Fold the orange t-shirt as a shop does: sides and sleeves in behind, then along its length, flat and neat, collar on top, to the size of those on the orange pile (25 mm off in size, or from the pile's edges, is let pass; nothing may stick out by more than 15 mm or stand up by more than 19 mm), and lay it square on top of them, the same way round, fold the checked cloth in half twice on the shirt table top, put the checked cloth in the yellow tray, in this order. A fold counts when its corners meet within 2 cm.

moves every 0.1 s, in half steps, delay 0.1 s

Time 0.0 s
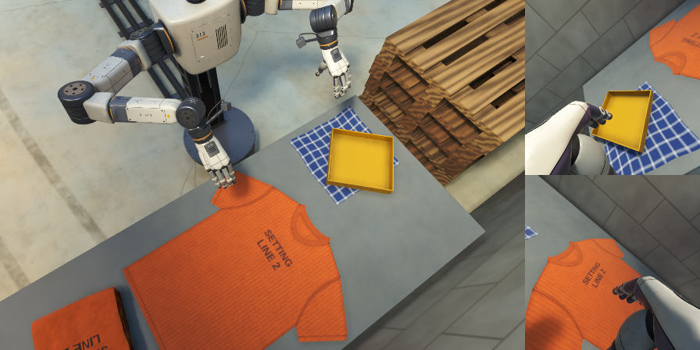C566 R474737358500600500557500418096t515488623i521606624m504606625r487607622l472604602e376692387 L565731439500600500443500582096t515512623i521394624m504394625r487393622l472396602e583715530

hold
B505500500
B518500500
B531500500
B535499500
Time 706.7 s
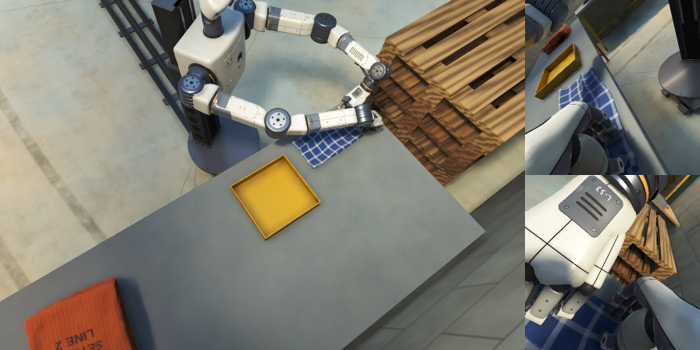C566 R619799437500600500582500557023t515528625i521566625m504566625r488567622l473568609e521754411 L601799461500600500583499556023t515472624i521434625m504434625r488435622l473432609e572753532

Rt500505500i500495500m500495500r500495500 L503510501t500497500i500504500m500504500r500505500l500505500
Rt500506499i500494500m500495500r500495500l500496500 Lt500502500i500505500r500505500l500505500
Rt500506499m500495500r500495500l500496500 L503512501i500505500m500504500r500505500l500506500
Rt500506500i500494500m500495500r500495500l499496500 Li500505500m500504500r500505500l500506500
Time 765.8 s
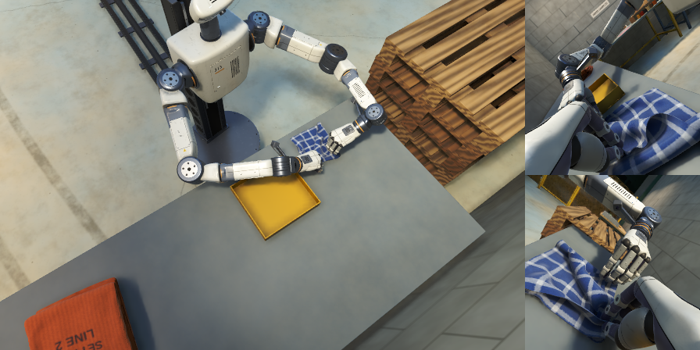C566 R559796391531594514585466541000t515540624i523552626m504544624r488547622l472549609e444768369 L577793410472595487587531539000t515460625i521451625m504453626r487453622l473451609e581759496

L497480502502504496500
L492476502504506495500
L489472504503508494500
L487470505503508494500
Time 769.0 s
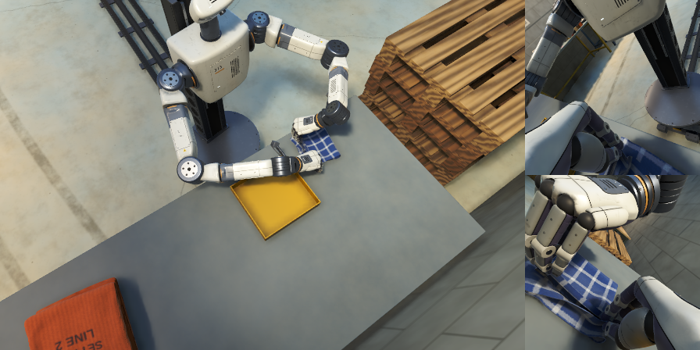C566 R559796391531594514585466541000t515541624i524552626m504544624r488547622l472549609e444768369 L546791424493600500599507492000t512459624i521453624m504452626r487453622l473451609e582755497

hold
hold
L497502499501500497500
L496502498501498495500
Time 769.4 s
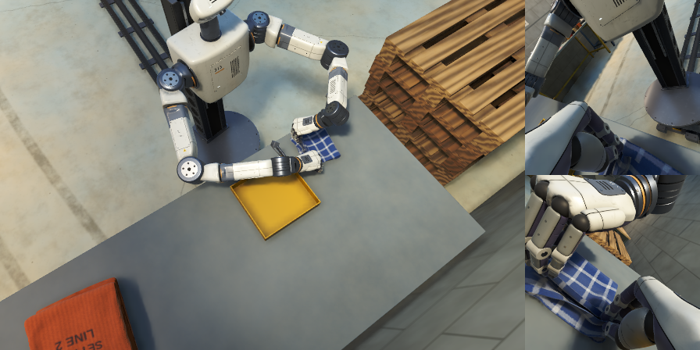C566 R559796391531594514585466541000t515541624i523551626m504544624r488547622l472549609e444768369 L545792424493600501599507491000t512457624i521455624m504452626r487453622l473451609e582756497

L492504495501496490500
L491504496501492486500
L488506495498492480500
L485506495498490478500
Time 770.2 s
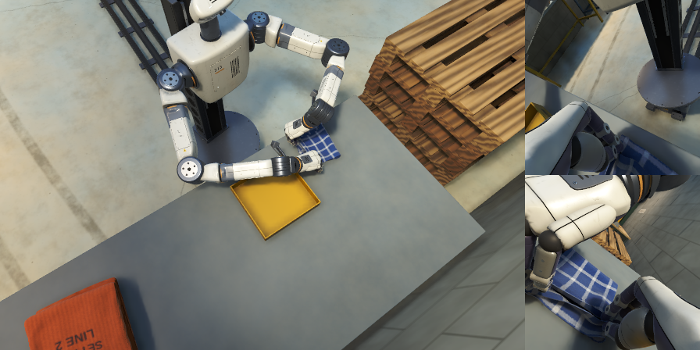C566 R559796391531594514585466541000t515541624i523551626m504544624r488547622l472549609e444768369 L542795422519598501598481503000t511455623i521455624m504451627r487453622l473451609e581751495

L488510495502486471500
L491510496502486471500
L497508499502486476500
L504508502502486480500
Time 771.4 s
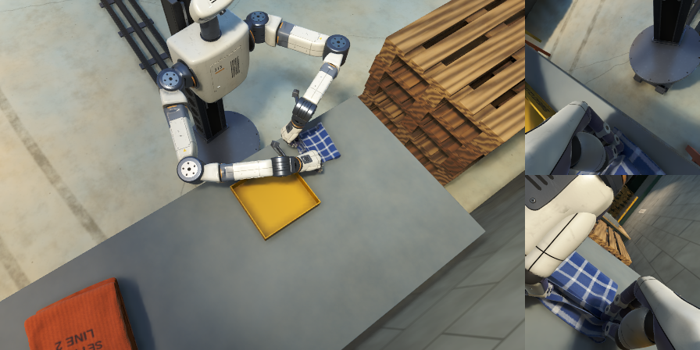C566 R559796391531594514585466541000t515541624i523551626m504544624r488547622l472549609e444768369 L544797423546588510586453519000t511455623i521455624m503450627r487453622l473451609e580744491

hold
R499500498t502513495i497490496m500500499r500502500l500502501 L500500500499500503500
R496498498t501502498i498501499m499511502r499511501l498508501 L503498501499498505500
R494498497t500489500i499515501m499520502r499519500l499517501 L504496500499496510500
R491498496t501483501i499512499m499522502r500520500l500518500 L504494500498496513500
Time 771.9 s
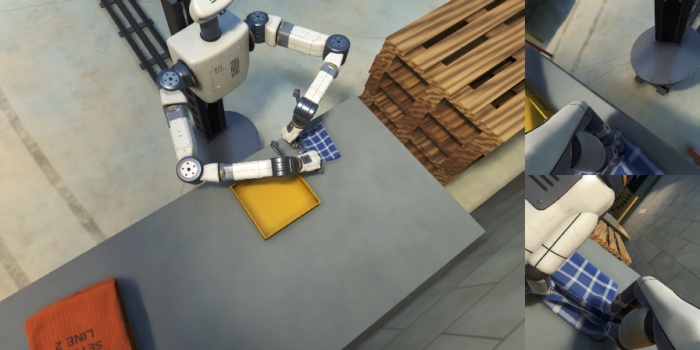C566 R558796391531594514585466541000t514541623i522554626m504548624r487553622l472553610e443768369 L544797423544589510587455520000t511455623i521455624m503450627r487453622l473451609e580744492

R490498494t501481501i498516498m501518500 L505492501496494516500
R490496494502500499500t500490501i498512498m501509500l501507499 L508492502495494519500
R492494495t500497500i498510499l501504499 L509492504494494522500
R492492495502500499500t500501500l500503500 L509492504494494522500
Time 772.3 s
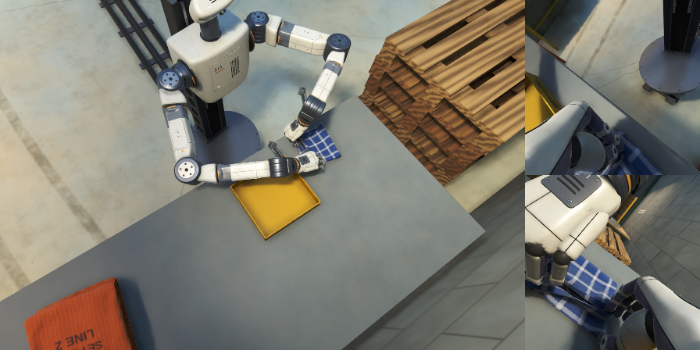C566 R556796390532594515585465540032t515523624i521571624m504570625r487569622l472570609e441768368 L545796423532594509591467524000t511455623i521455624m504450627r487453622l473451609e582746496

R494490497502500496500 L509490504494492522500
R493486500501500495500i500500501m500499500 L510490506493492520500
R494486501501500495500i500498500 L510490506493492520500
R494484501503500494500i501497500 L510490506493492520500
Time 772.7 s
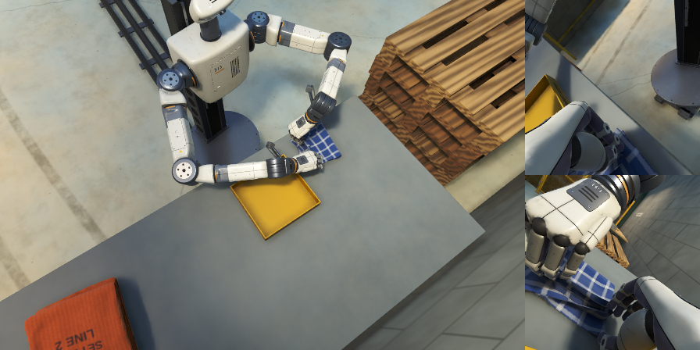C566 R555793390534593516584462540033t515524624i520575625m504570625r487569622l472572609e439768368 L546794424517598505594482530000t511455623i521455624m504451627r487453622l473451609e584749502

R493486504503500494500i501497500 L512490505494490517500
R494486506503500494500i501497501 L510492506495492515500
R494488510503500494500i500497501 L508494505496492514500
R496490514503500494500 L506494503495492512500e504502523
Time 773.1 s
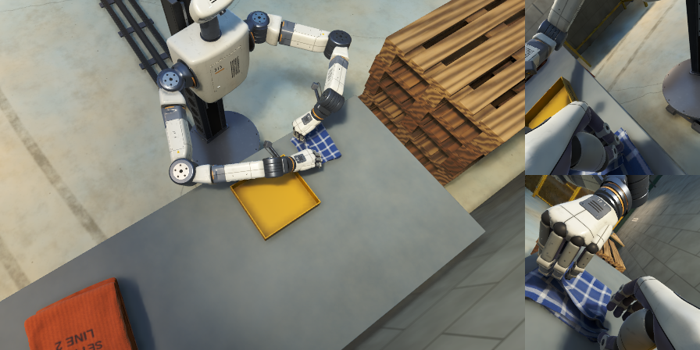C566 R554790391538591518582458539031t515524624i521571625m504569625r487569622l472572609e437769368 L548792425505600502593494536000t511455623i521455624m504451627r487453622l473451609e585752508

R495494512504500495500 L506496503496492509500
R497494511504500495500 L504496502496494509500
R498494508 L501498502
R499496505501500497500 L503498501498498504500
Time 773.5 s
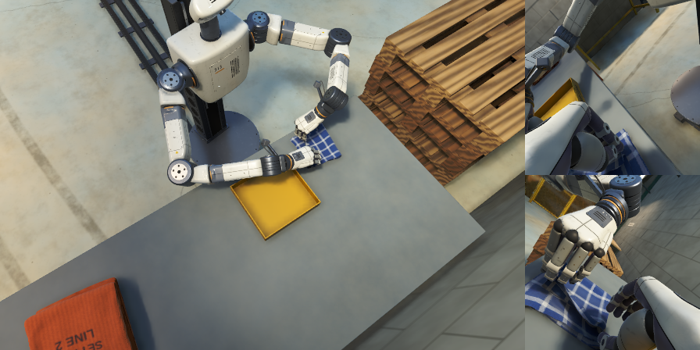C566 R553789393542589520580454538030t515524624i521569626m504569625r487569622l472572609e435770368 L548791425498600499591502541000t511455623i521455624m504451627r487453622l473451609e586753511

L503500501499498503500
hold
hold
hold
R496496500501500502500t500490500i500510500m500510500r500510499l500510500 L500488500500496500500
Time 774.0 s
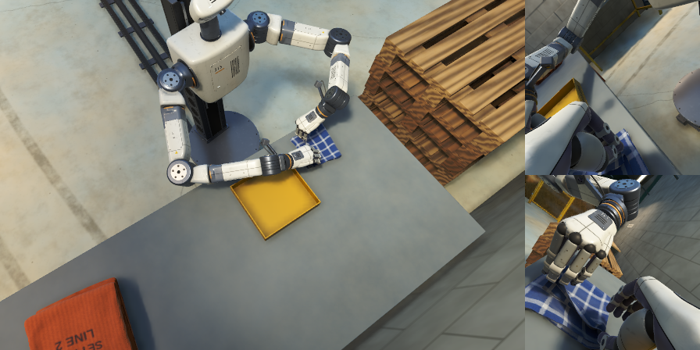C566 R553788394542588520580453538030t515524624i521569626m504569625r487569622l472572609e434770368 L549791426497600499591504541000t511455623i521455624m504451627r487453622l473451609e586754512

R494490501505502504500 L503474501498492501500
R489482502507506508500 L507456500498488501500
R487476501508508509500 L510444501497484502500
R484470500510510513500m500501500 L514428501498478504500
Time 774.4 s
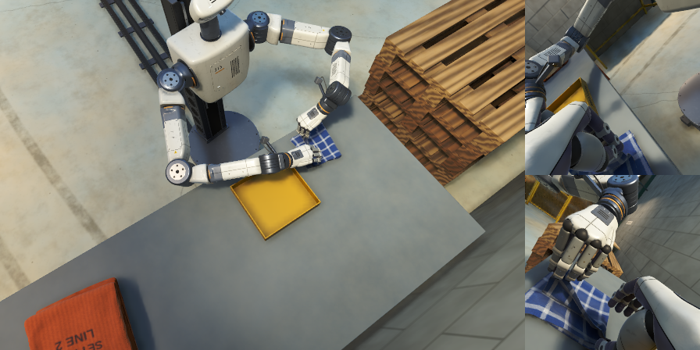C566 R552786394540589522582455534048t515515624i521579626m504579625r487579621l472582609e434769367 L549785425496600498588504547000t511455623i521455624m504451627r487453622l473451609e586752513

R482466501511510514500 L517416501496474505500e504464523
R483466503514512515500e497480495 L519412500496472505500e504460526
R482468501515514514500e490466492 L523416503494470506500e503464528
R485472502517514513500 L523422503494468506500e501470530
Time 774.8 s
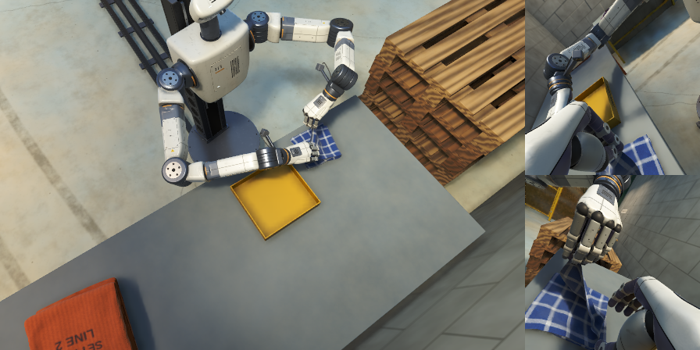C566 R548779394533591527589461524050t515514624i521579626m504579625r487579621l472582609e432764365 L553768426494600494578509562000t511455623i521455624m504451627r487453622l473451609e587745518

R488472503517514513500 L525424504492468507500e500472532
R490478506520514514500 L524430505492468507500
R491478505519514512500 L526434505492468507500
R492482507519514512500 L525438506491470505500
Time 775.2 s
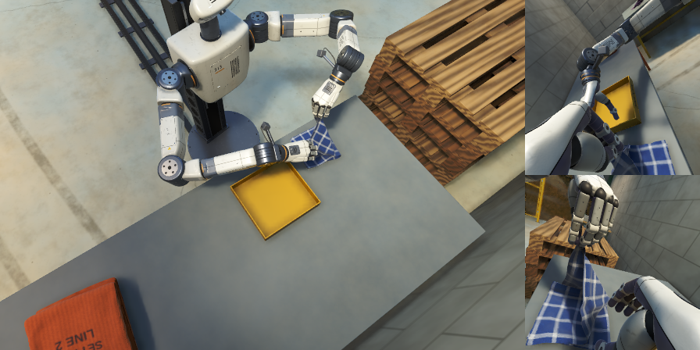C566 R545774395527589535594467510050t515514624i521579626m504579625r487579621l472582609e430758364 L558753426491599487561516578000t511455623i521455624m504451627r487453622l473451609e587739524

R494482506518514510500 L525438506490470506500
R495484508518514508500 L525438506489470504500
R496484509520514507500 L527438507490470503500
R496486509520514507500 L526438508490470503500e495474526
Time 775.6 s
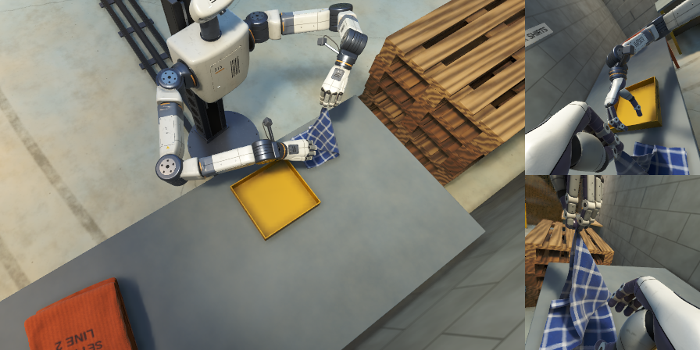C566 R544771397525586544596473496050t515514624i521579626m504579625r487579621l472582609e429756364 L563740427491597478543523587000t511455623i521455624m504451627r487453622l473451609e586736530

R498486508520516507500 L526438508489470504500e494474529
R499488510517516506500 L527440510488470503500
R500490512519516505500 L527440510488470503500
R501492513519516505500 L527440510488470503500
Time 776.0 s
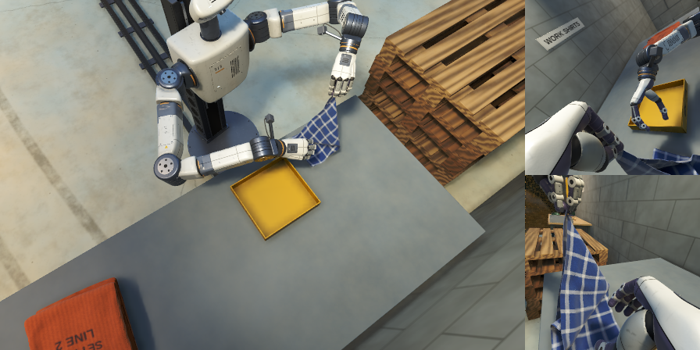C566 R544767399527581553596479482050t515514624i521579626m504579625r487579621l472582609e428754363 L569728429494595469523531592000t511455623i521455624m504451627r487453622l473451609e585731535

R502492511518516503500 L524442509488470503500
R503492512518518503500 L525442511488468500500
R502494515520518502500 L523442512488470500500
R505492516519516500500 L523444512488470500500
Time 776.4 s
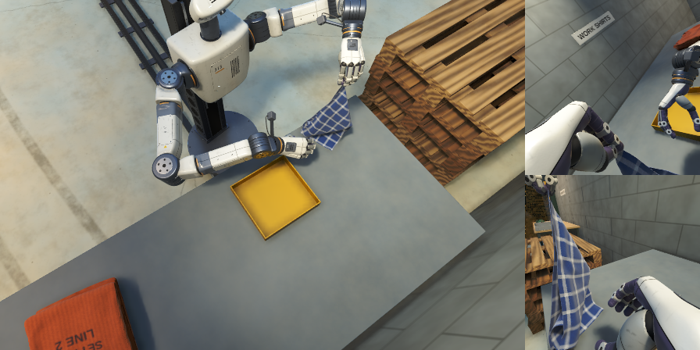C566 R544766402532574560594485468050t515514624i521579626m504579625r487579621l472582609e427754363 L574716430501592461502539592000t511455623i521455624m504451627r487453622l473451609e584727539

R504494514518516499500e495492499 L522444510487470498500
R505494516516516500500e495494499 L521446511489470497500e490472511
R505494516516518500500e497496499 L519446509489468497500
R506494518517518497500 L519446509489468497500
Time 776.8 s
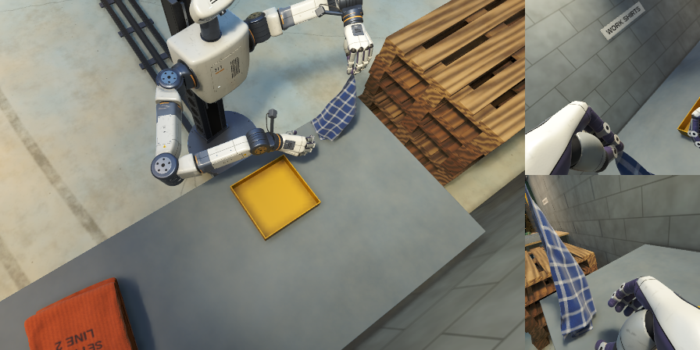C566 R545764406539566564589490456050t515514624i521579626m504579625r487579621l472582609e426753363 L579704432510588455483547587000t511455623i521455624m504451627r487453622l473451609e582723540

R506498518517518497500 L518450510488470495500
R507498517517518497500 L519448509488470495500
R508498518517518497500 L518450510490470494500
R508498518516516495500 L518450510491468496500
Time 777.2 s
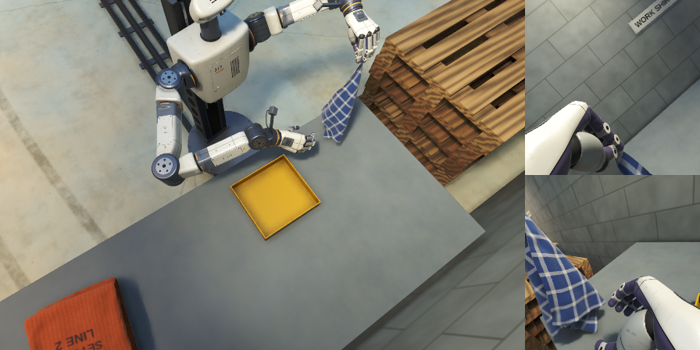C566 R547763409549557566583494444050t515514624i521579626m504579625r487579621l472582609e426754363 L583693434523584451467554577000t511455623i521455624m504451627r487453622l473451609e581718541

R508498518514516496500 L518452510490470494500
R507498517512516497500 L517456509491472496500
R505498513511514498500 L513466506494478497500
R503498510511510498500 L509472504494482497500
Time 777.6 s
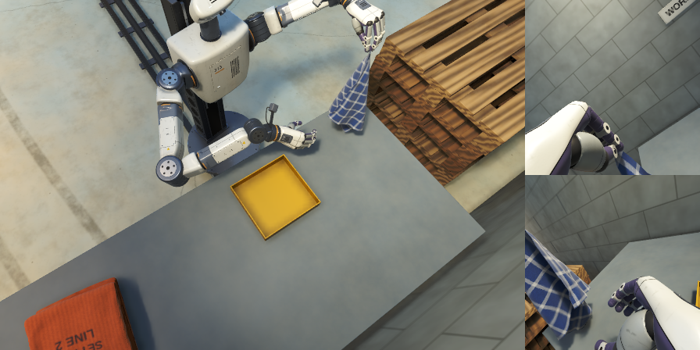C566 R549762413557550565576498435050t515514624i521579626m504579625r487579621l472582609e429759364 L587684436535580452454560566000t511455623i521455624m504451627r487453622l473451609e579713538

R502498508506506499500 L506480503496488498500e493484500
hold
R501500502502502499500 L501496502499498498500
hold
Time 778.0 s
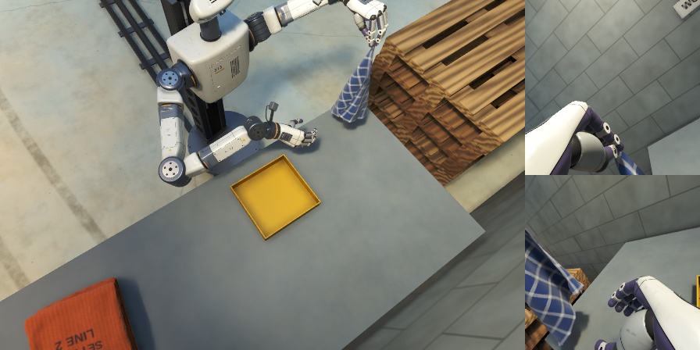C566 R549762414560547564573500432050t515514624i521579626m504579625r487579621l472582609e430761365 L588680437539579453450562561000t511455623i521455624m504451627r487453622l473451609e578709537

hold
hold
hold
hold
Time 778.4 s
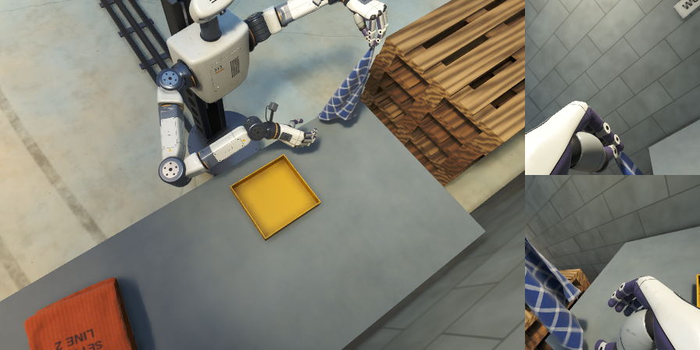C566 R549762414561546565573500431050t515514624i521579626m504579625r487579621l472582609e430762365 L589680437540578452450562561000t511455623i521455624m504451627r487453622l473451609e578709537

hold
hold
hold
hold
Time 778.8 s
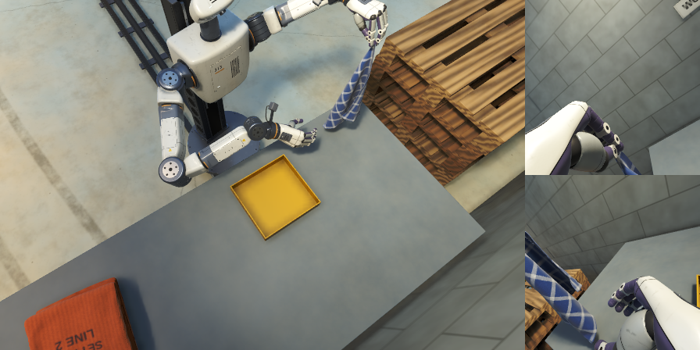C566 R549762414561546565573500431050t515514624i521579626m504579625r487579621l472582609e430762365 L589680437540578452450562561000t511455623i521455624m504451627r487453622l473451609e578709537

hold
hold
hold
hold
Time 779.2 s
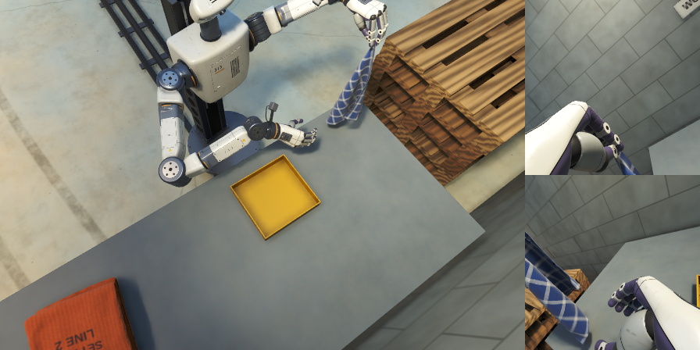C566 R549762414561546564573500431050t515514624i521579626m504579625r487579621l472582609e430762365 L589680437540578452450562561000t511455623i521455624m504451627r487453622l473451609e578709537

hold
hold
hold
hold
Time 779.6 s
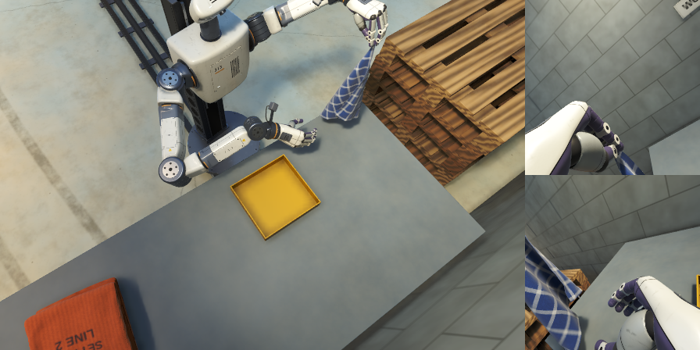C566 R549762414561546564573500431050t515514624i521579626m504579625r487579621l472582609e430762365 L589680437540578452450562561000t511455623i521455624m504451627r487453622l473451609e578709537

hold
hold
hold
hold
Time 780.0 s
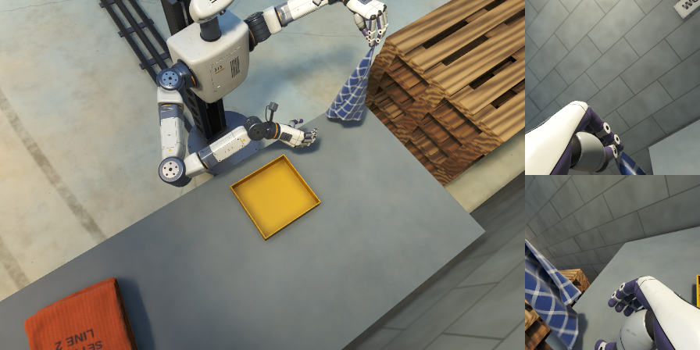C566 R549762414561546564573500431050t515514624i521579626m504579625r487579621l472582609e430762365 L589680437540578452450562561000t511455623i521455624m504451627r487453622l473451609e578709537

hold
hold
hold
hold
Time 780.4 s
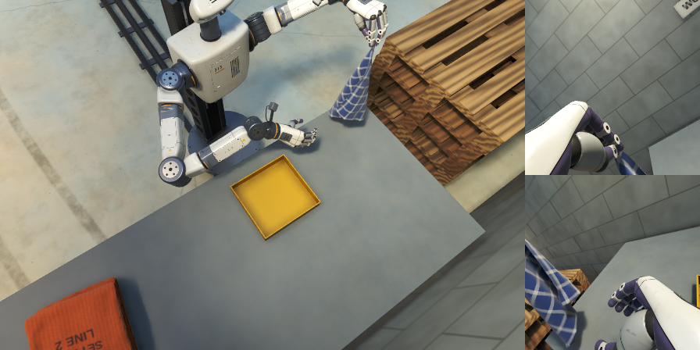C566 R549762414561546564573500431050t515514624i521579626m504579625r487579621l472582609e430762365 L589680437540578452450562561000t511455623i521455624m504451627r487453622l473451609e578709537

hold
hold
hold
hold
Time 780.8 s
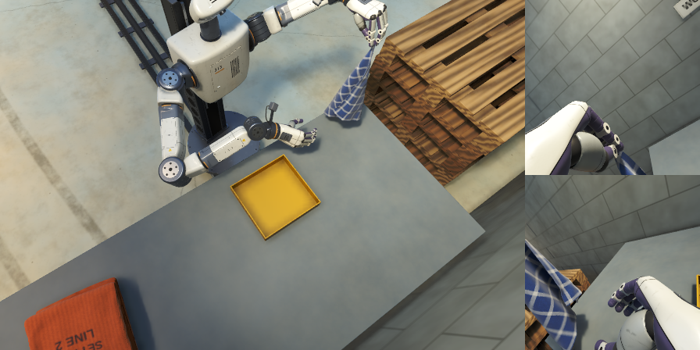C566 R549762414561546564573500431050t515514624i521579626m504579625r487579621l472582609e430762365 L589680437540578452450562561000t511455623i521455624m504451627r487453622l473451609e578709537

hold
hold
hold
hold
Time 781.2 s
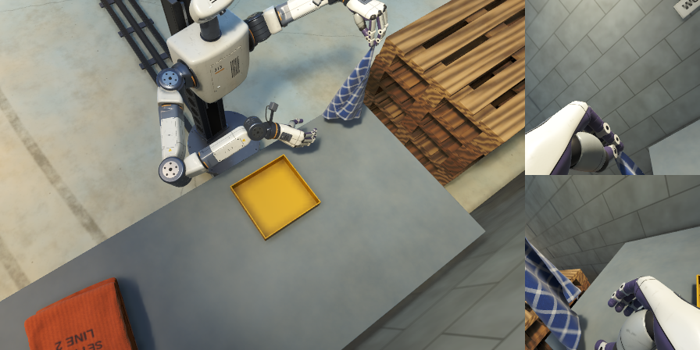C566 R549762414561546564573500431050t515514624i521579626m504579625r487579621l472582609e430762365 L589680437540578452450562561000t511455623i521455624m504451627r487453622l473451609e578709537

hold
hold
hold
hold
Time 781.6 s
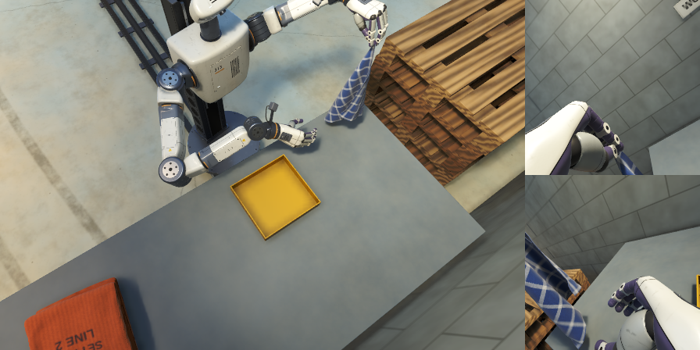C566 R549762414561546564573500431050t515514624i521579626m504579625r487579621l472582609e430762365 L589680437540578452450562561000t511455623i521455624m504451627r487453622l473451609e578709537

hold
hold
hold
hold
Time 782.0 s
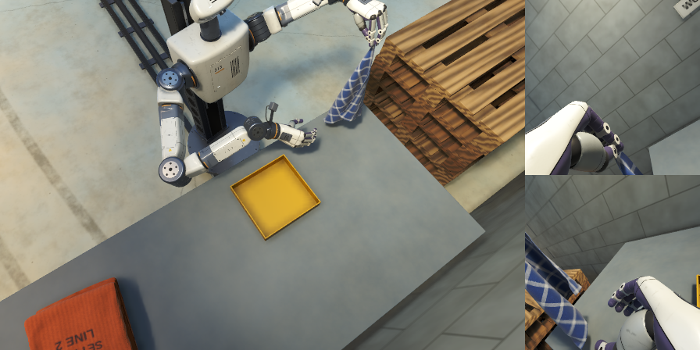C566 R549762414561546564573500431050t515514624i521579626m504579625r487579621l472582609e430762365 L589680437540578452450562561000t511455623i521455624m504451627r487453622l473451609e578709537

hold
hold
hold
hold
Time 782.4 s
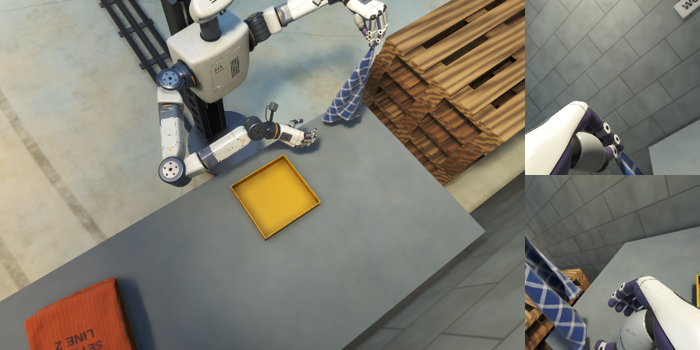C566 R549762414561546564573500431050t515514624i521579626m504579625r487579621l472582609e430762365 L589680437540578452450562561000t511455623i521455624m504451627r487453622l473451609e578709537

hold
hold
hold
hold
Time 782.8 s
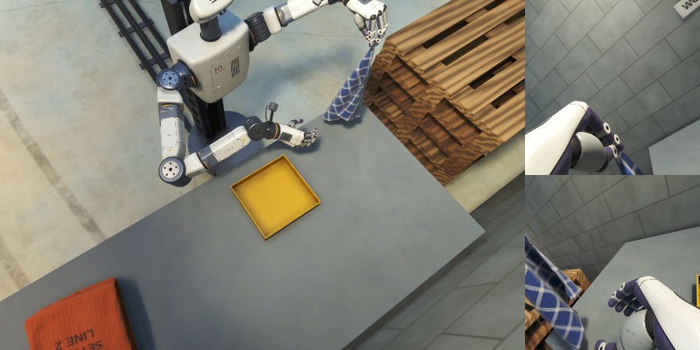C566 R549762414561546564573500431050t515514624i521579626m504579625r487579621l472582609e430762365 L589680437540578452450562561000t511455623i521455624m504451627r487453622l473451609e578709537

hold
hold
hold
hold
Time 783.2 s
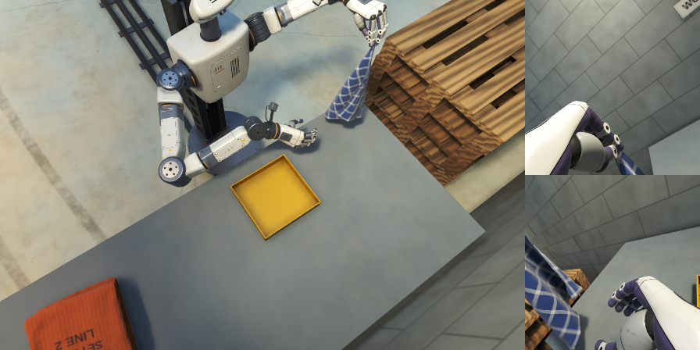C566 R549762414561546564573500431050t515514624i521579626m504579625r487579621l472582609e430762365 L589680437540578452450562561000t511455623i521455624m504451627r487453622l473451609e578709537

hold
hold
hold
hold
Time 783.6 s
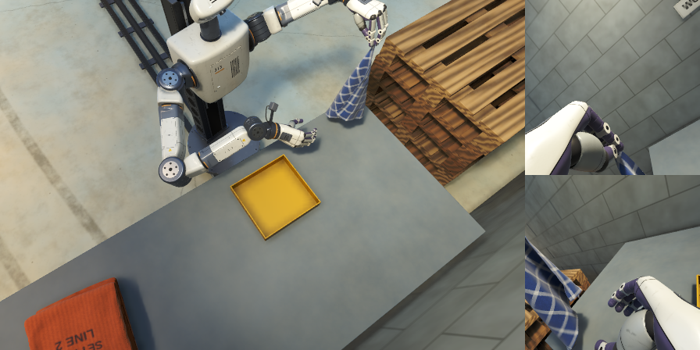C566 R549762414561546564573500431050t515514624i521579626m504579625r487579621l472582609e430762365 L589680437540578452450562561000t511455623i521455624m504451627r487453622l473451609e578709537

hold
hold
hold
hold
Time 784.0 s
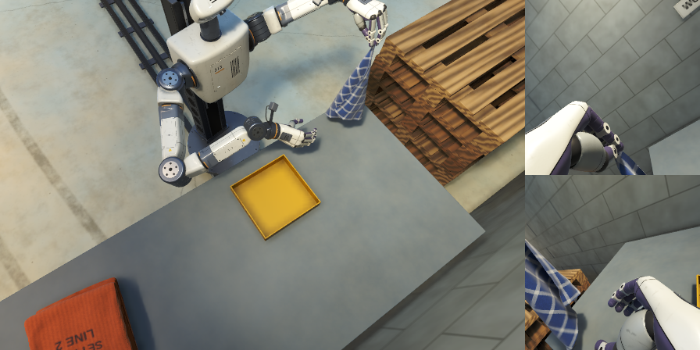C566 R549762414561546564573500431050t515514624i521579626m504579625r487579621l472582609e430762365 L589680437540578452450562561000t511455623i521455624m504451627r487453622l473451609e578709537

hold
hold
hold
hold
hold
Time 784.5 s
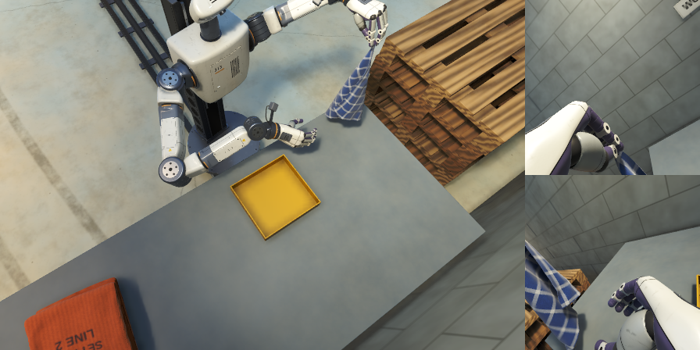C566 R549762414561546564573500431050t515514624i521579626m504579625r487579621l472582609e430762365 L589680437540578452450562561000t511455623i521455624m504451627r487453622l473451609e578709537

hold
hold
hold
hold
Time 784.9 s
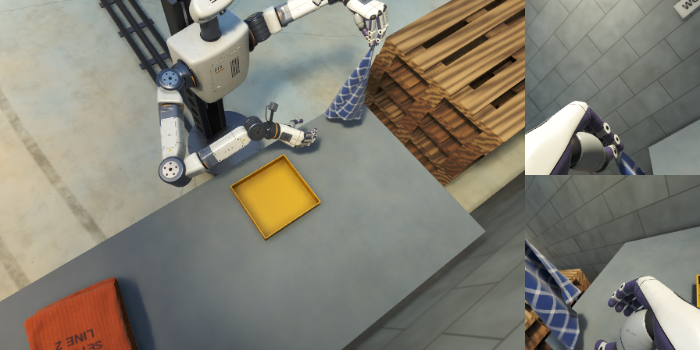C566 R549762414561546564573500431050t515514624i521579626m504579625r487579621l472582609e430762365 L589680437540578452450562561000t511455623i521455624m504451627r487453622l473451609e578709537

hold
hold
hold
hold
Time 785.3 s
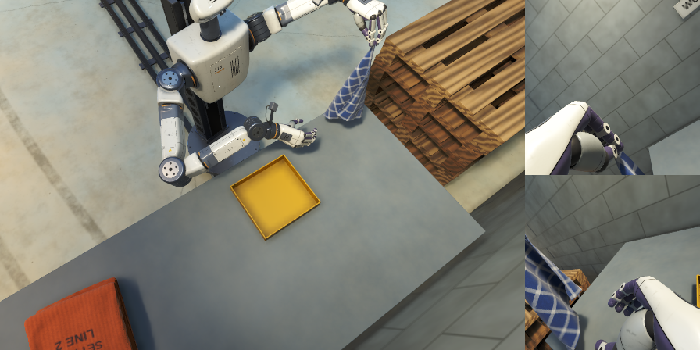C566 R549762414561546564573500431050t515514624i521579626m504579625r487579621l472582609e430762365 L589680437540578452450562561000t511455623i521455624m504451627r487453622l473451609e578709537

hold
hold
hold
hold
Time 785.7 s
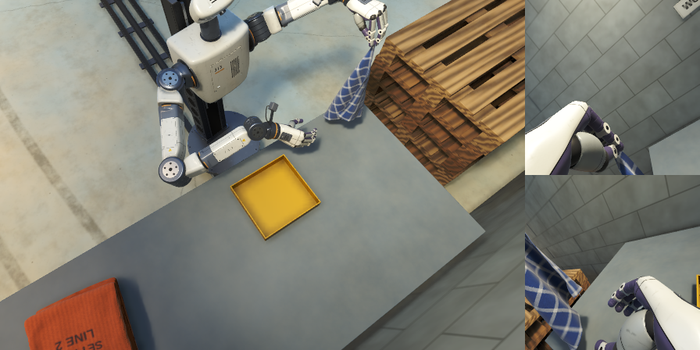C566 R549762414561546564573500431050t515514624i521579626m504579625r487579621l472582609e430762365 L589680437540578452450562561000t511455623i521455624m504451627r487453622l473451609e578709537

hold
hold
hold
hold
